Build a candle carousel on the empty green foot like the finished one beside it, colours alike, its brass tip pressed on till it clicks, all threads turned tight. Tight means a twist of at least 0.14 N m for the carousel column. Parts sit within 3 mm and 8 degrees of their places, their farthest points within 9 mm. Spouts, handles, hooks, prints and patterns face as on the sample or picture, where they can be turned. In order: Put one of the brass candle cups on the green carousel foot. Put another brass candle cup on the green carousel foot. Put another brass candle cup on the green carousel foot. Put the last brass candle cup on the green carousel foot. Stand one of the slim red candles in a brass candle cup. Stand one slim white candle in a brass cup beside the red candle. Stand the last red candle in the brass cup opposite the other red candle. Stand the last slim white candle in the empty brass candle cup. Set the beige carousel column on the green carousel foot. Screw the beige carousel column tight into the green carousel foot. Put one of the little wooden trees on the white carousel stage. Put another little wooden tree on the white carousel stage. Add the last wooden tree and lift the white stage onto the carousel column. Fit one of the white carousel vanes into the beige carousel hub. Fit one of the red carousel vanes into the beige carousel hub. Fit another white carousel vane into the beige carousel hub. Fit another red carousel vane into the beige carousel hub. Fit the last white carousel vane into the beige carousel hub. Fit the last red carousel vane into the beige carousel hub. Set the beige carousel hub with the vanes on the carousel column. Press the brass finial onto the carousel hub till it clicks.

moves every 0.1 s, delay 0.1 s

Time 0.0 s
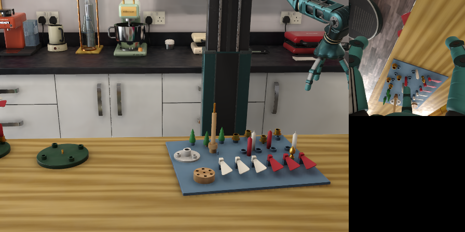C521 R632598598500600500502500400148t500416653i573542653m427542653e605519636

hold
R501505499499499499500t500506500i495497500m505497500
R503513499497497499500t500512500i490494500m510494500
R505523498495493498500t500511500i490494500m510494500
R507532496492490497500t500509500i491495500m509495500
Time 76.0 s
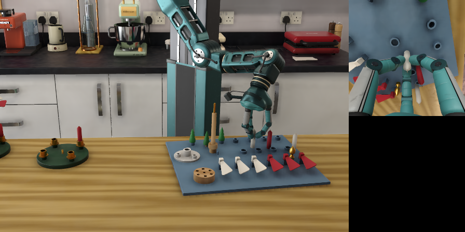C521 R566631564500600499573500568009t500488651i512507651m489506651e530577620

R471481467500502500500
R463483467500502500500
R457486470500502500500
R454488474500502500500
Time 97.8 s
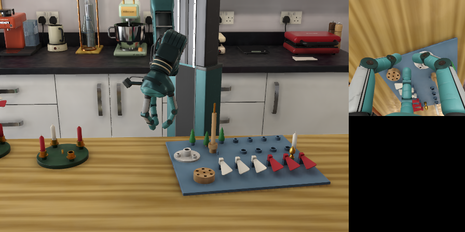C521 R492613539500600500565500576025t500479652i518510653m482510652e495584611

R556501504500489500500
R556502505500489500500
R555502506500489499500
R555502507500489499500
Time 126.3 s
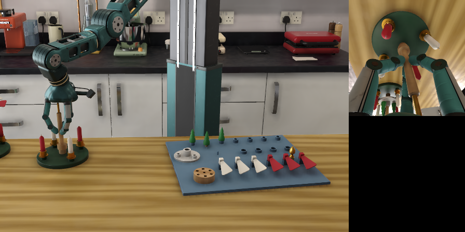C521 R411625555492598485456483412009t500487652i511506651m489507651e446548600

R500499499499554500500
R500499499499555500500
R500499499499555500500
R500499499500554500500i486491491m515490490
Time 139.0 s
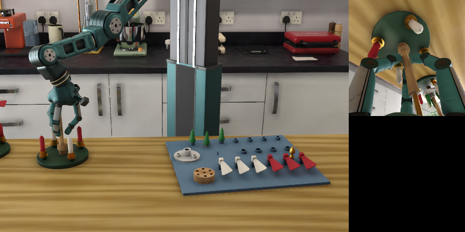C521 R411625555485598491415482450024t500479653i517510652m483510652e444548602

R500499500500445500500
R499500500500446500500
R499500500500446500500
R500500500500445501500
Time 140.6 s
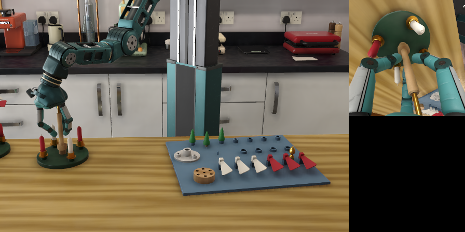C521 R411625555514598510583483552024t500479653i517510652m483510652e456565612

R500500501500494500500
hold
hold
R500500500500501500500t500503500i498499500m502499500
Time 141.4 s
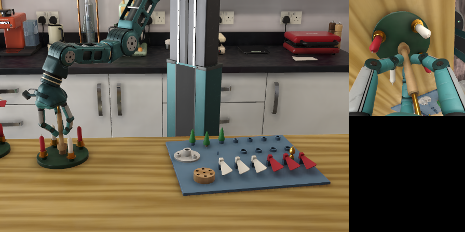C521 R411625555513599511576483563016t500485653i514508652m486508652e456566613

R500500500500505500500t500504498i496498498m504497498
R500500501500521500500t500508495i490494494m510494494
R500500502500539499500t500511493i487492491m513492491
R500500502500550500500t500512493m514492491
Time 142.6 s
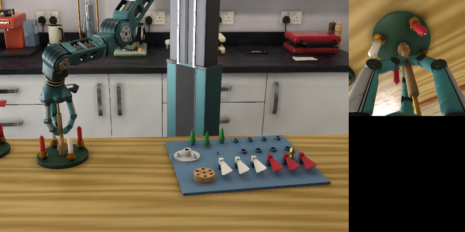C521 R411626555507598484543483411009t500487651i511506651m489506651e452556604

R501499500500555500500
R501499500500555500500
R501499500500554500500
R501499499500554500500
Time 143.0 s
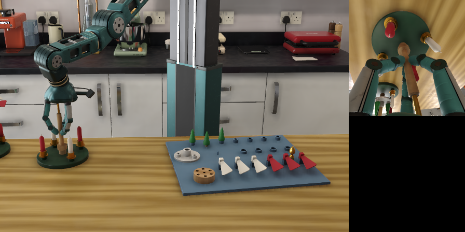C521 R411626555493598484465482408009t500487651i511506651m489506651e447549600

R501499499499555500500
R501499499499555500500
R500499499499554499500
R500499499499554499500i486491491m515490490
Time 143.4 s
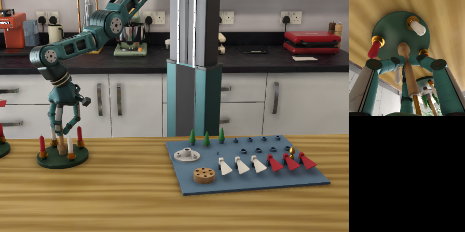C521 R411626555483598494409482462009t500487651i511506651m489507651e445549602

R500499499500555500500
R500499499500555500500
R499499499499554500500
R499499500499554500500i486491491m515490490
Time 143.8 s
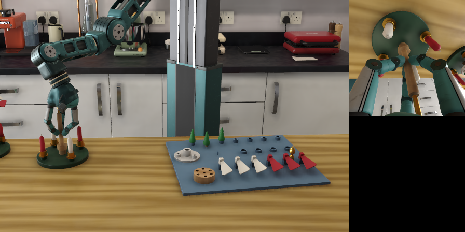C521 R411626555484598507410482539009t500487651i511506651m489506651e446555607

R499499500500555501500i486491491m515490490
R499499500500555501500i486491491m515490490
R499499500500554500500i486491491m515490490
R499499501500554500500i486491491m515490490
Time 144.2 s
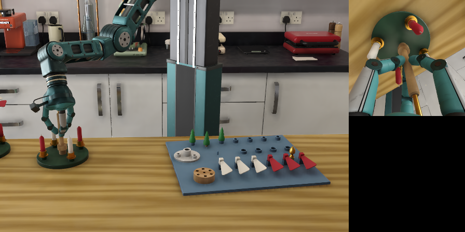C521 R411626555494598517466482592009t500487651i511506651m489506651e450562612

R499499501500553500500i486491491m515490490
R500499500499543501500i486491491m515489490
R500499500499531501500i486491491m515489490
R500499500500517500500i486490491m515489490
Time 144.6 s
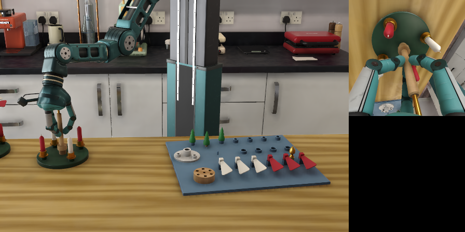C521 R411626555505599516533483593009t500487651i511506651m489506651e454566614

R500499500i486490491m515489490
Ri486490491m515489490
Ri486490491m515489490
Ri486490491m515489490
Ri486490491m515489490
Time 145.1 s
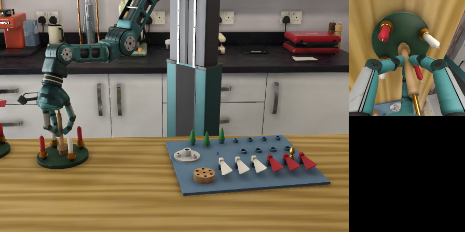C521 R411626555507599516542483589009t500487651i511506651m489506651e454566614

R500498500i486490491m515489490
Ri486490491m515489490
Ri486490491m515489490
Ri486490491m515489490
Ri486490491m515489490
Ri486490491m515489490
Rt500506497i493495496m508494495
R501498500500499500500t500499500i499500500m501500500
R501498500500487500500i501500500m499500500
R501498500500467500500t500499500i501501500m499501500
R502499501501452500500t500498499i501501499m498501499
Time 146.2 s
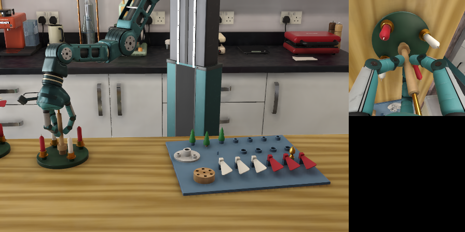C521 R411625555507599516539483590011t500486652i512507652m488507652e454566614

R502500501500447500500t500497499i502501499m498501499
R501501500500446500500t500497500i503502500m497502500
R500500500500446500500i502501500
R500500501500446500500t500498501
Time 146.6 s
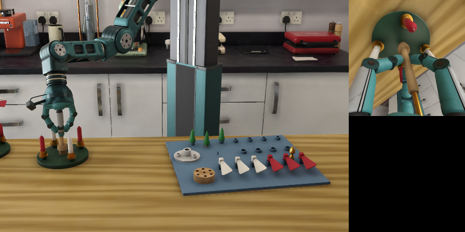C521 R411625555493598516463482591017t500483651i515508651m486508651e451563613

R500500501500445500500i501501501m498501501
R500500501501445500500t500498501i502501501
R500500501501446500500m498501501
R500500501500446499500
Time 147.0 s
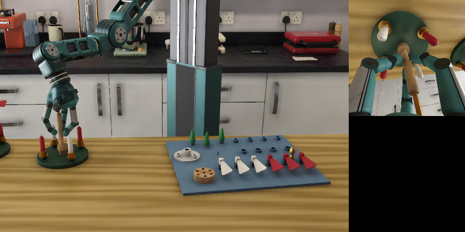C521 R411625555483598506408482536021t500481652i516509652m484510652e447557608

R500499501500446499500t500499500
R500499501500445500500
R500500500500445500500
R500500500501446500500
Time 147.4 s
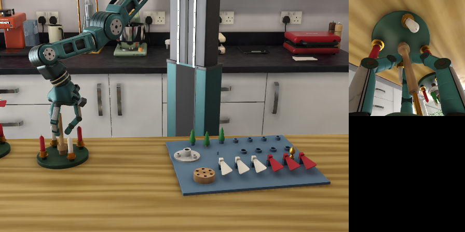C521 R411625555484598492411482458024t500480653i517510652m483510652e445550603

R500499500501446500500
R500500500500446500500
R499500500500446500500
R499500500500445501500
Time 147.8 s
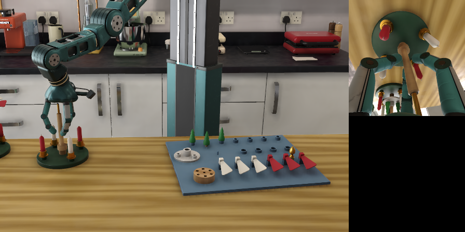C521 R411625555495598483468482407024t500479653i517510652m482510652e446548600

R500500500500445501500
R500500500500445500500
R499500500501446500500
R499500499501446501500
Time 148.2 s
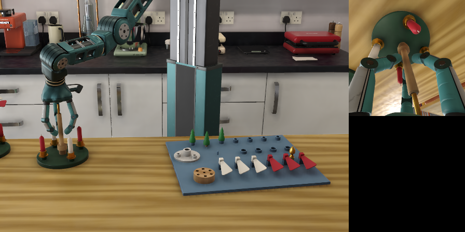C521 R411625555508598484546482413024t500479653i517510652m482510652e451555603

R500500499500446500500
R500500499500446500500
R500500500500446500500
R501500500500446500500
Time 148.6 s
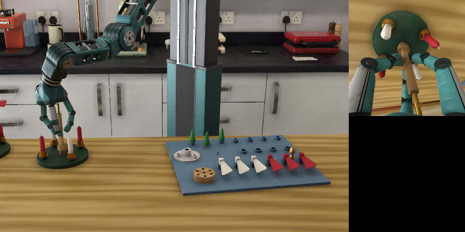C521 R411625555517598496595483473024t500479653i517510652m482510652e454561607

R501500499500446500500
R500500499499451500500
R499500500499462500500
R500500500500476501500
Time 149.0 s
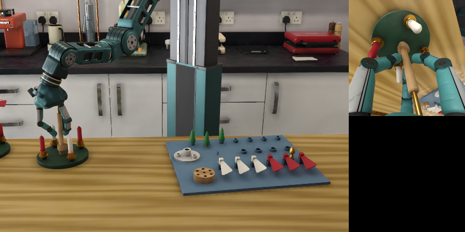C521 R411625555515598509586482547024t500479653i517510652m482510652e456565612

R500500500500490501500
hold
hold
hold
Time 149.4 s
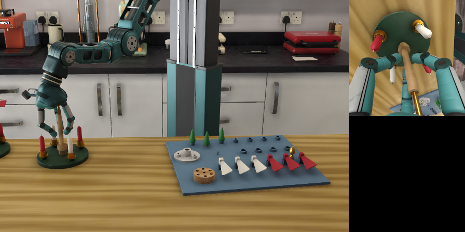C521 R411625555512599511574483565024t500479653i517510652m482510652e456566613

hold
R500501501
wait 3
Rt500505500i496498500m504498500
R500500500500501499500
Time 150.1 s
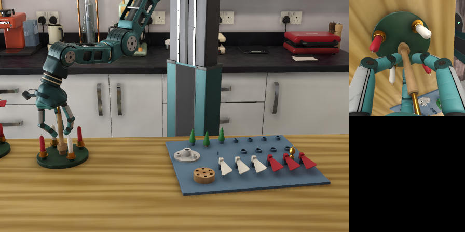C521 R411625555512599511575483564024t500479653i517510652m482510652e456566613

R500500500500502499500t500505500i496498500m504497500
R500500500500502500500t500505500i496498500m505497500
R500500500500502500500t500503499i497498499m504498499
R500500500500505500500t500507496i491495495m509495495
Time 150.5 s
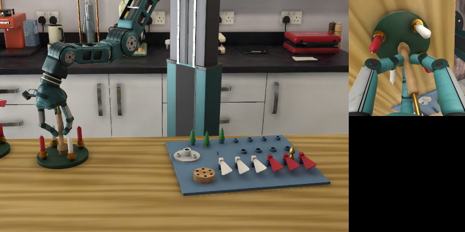C521 R411625555513599511576483563014t500485653i513508652m487508653e456566613

R500500501500521500500t500512493i485491490m515492490
R500500501500539500500t500514492i483490489m517490489
R500499502500549500500
R500499502500553500500
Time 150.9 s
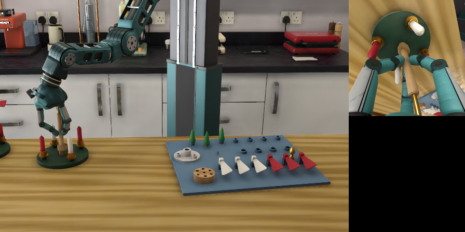C521 R411626555516598506591483537009t500487651i511506651m489506651e456565612

R500499501501554500500
R501499501501555500500
R501499501500554500500
R501499501500554500500
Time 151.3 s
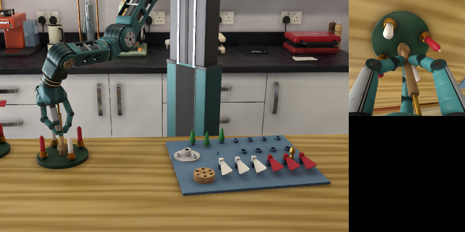C521 R411626555516598493590483461009t500487651i511506651m489506651e454561607

R501499501500554500500
R501499501500555500500
R501499501500555500500
R501499500500554500500
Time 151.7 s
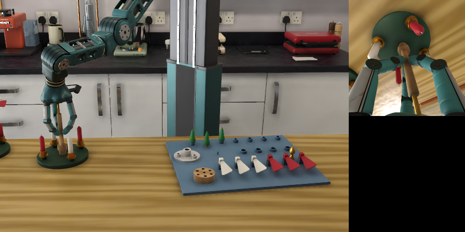C521 R411626555506598483534483408009t500487651i511506651m489506651e450554602

R501499500500554499500
R501499500500555499500
R501499500500554500500
R501499500500554500500
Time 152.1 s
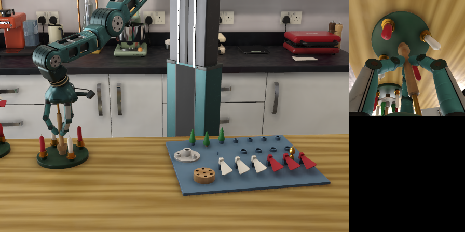C521 R411626555492599485457483412009t500487651i511506651m489506651e445546599

R501499499499554500500
R501499499499554500500
R500499499499554500500
R500499499500554500500
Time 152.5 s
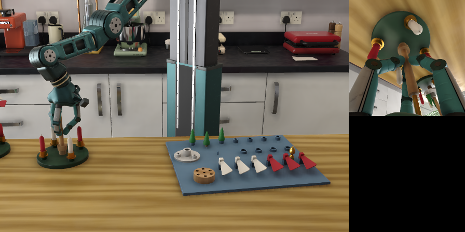C521 R411626555483598495406482469009t500487651i511506651m489506651e445550603

R500499499500555500500
R500499499499555500500
R500499499499554500500
R499499500500552500500t500512494i485491491m517489489
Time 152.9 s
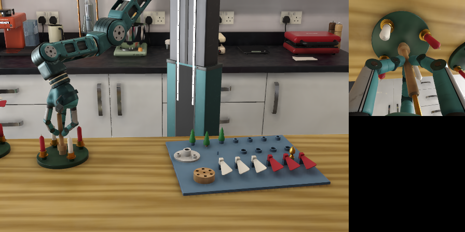C521 R411626555484598509413482546009t500487651i511506651m489507652e447557608

R500499500500543500500
R500499500500532501500
R500500500499518501500
hold
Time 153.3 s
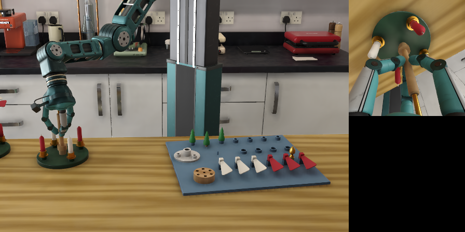C521 R411626555493598516458482589009t500488651i511506651m489507652e450562612

Rm517489488
hold
Rt500509496i488493493m513491491
R501500501501499500500t500503499i496498498m505497498
R501500501501495500500t500499500i501500500m499500500
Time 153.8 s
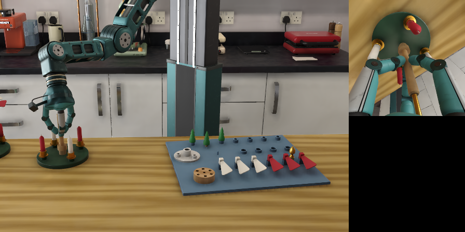C521 R411626555493599515462483591009t500488651i511506651m488507652e451563613

R501500501501478500500t500499500
R501500502500459500500t500498500i501501500m498501500
R500500502500449500500t500498500i501501500m498501500
R500500501500446500500t500497499i503502499m497502500
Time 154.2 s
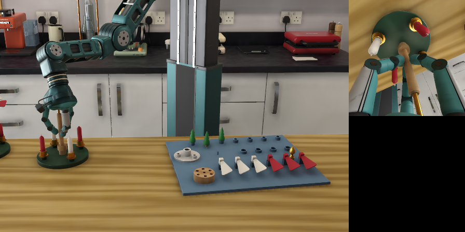C521 R411626555488598513435482574013t500485652i513508652m487507652e449561611

R500500501500446500500t500497499
R501500501500446500500
R500499501501446500500t500498501i502501501m498501500
R500499500501446500500t500498501m498501500
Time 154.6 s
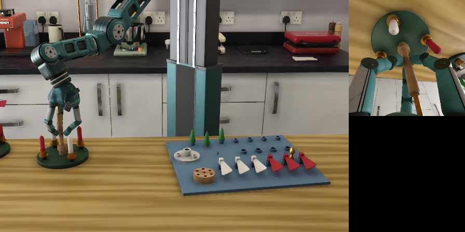C521 R411626555482598502403482515019t500482651i515509651m485509652e446554606

R500499500500446499500t500498501
R500500500500446499500t500499501i501501501
R499499500500446500500
R500499500500445501500
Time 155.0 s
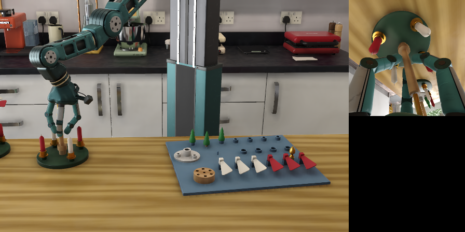C521 R411626555487598488428482433023t500480652i517510652m483510652e444547601

R500500500501446501500
R500500501501446500500
R499500500500446500500
R499501500500446500500
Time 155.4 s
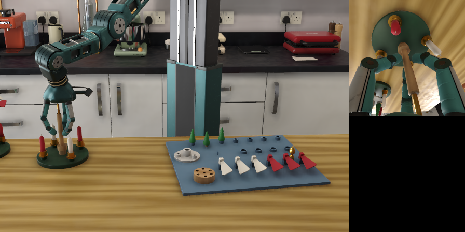C521 R411625555500598482499482402024t500480652i518510653m483510652e448550601

R499500499500445500500
R500500499500446501500
R500500499500446501500
R500500499501446500500
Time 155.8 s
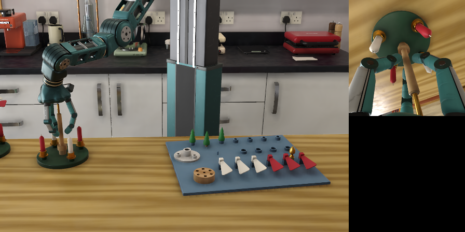C521 R411626555511598486563482424024t500480652i518510653m483510652e453557605

R500500499500446500500
R500500500500446500500
R500500500500446500500
R500500500500448500500
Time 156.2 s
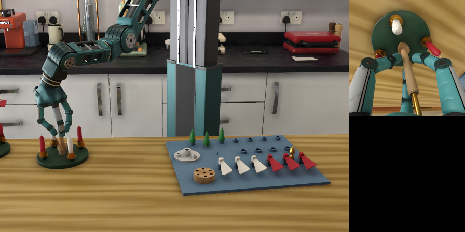C521 R411626555518598501598482503024t500480652i518510653m483510652e455563610

R500500500499457501500
R500500500499469501500
R500500500500483500500
hold
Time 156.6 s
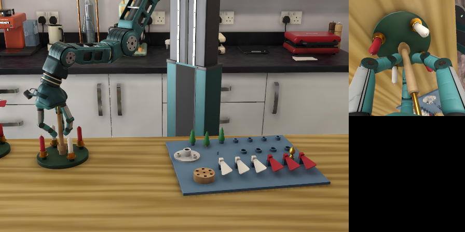C521 R411625555513599510578483561024t500480652i518510653m483510652e456566613

hold
hold
R500500501500501500500t500505500i495497500m504498500
R501500501500502500500
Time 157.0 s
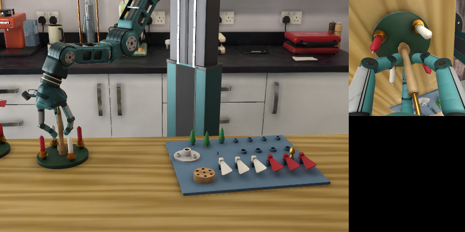C521 R411625555513599511574483565024t500480653i518510653m483510652e455566613

R501500500500502500500t500505500
R500500500500502500500t500505500i495497500m504498500
R500500500500502500500t500501500i495497500m504498500
R500500500500503500500m504498500
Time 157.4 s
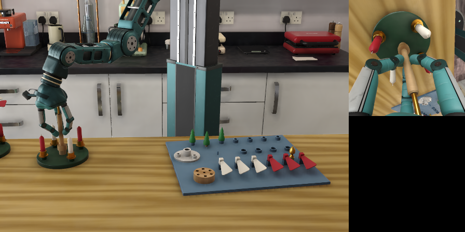C521 R411625555513599511576483562013t500485653i512507653m487508652e456566613

R500500500500507500500t500508496i491495495m507496496
R500501500500512500500t500522488i475485481m523486483
R500501500500517500500t500533478i463478464m536479466
R500500500500519500500t500534476i462478462m537478464
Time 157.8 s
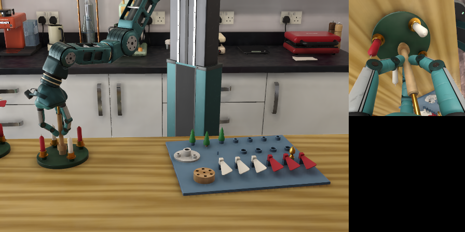C521 R411626555514599509584483552008t500487652i510506652m489506652e456566613

R500499500500520500500i462478461m537478463
R500499500500521500500t500534475i461477459m539477461
R500499500500521500500
R500499500500521500500
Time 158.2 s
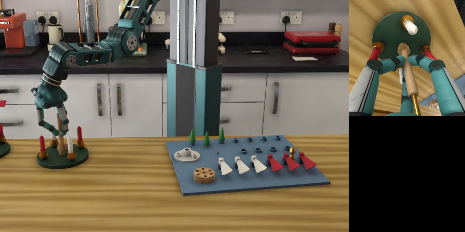C521 R411626555516599504595483525007t500488651i510506652m489506651e456565612

R500499500500521500500
R500499500500520499500
R500499500500517499500
R500499500501513500500
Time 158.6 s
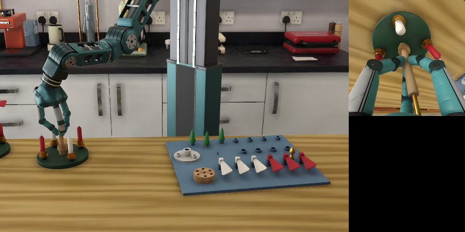C521 R411626555517599499598483497007t500489651i510506652m489506651e456564610

R501499500501507500500
Rt500532477m539477460
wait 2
Rt500518490i477487483m524486483
Rt500501500i499500500m501500500
Rt500499500i501500500m499500500
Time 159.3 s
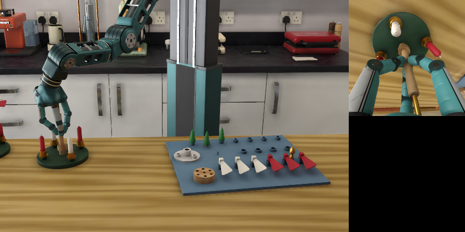C521 R411626555517599498598483489007t500489651i510506652m488507652e455563609

R501499499t500499500i501501500m499500500
Rt500499499i501500499m499501499
Rt500498499i501501499m498501499
Rt500494499i505503499m496503500
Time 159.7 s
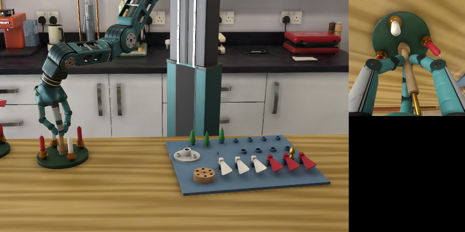C521 R411625555517599498598483488013t500486652i512507653m487508653e455562609

Rt500493500i506504499
Rt500495501i505503501
Rt500499501i502501501
hold
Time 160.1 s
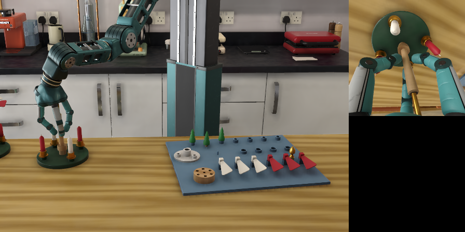C521 R411625555517599498598483488024t500479652i518510652m483510652e455562609

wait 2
R500499501
hold
R500499500
hold
R500498500
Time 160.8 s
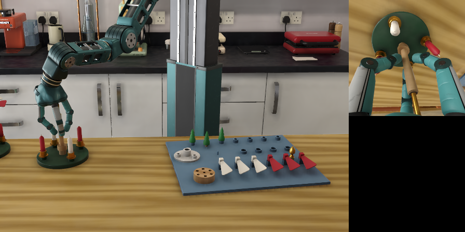C521 R411625555517599498598483488024t500480652i518510653m483510652e455563609

R500493500
R500486500
R500476500
R500465500
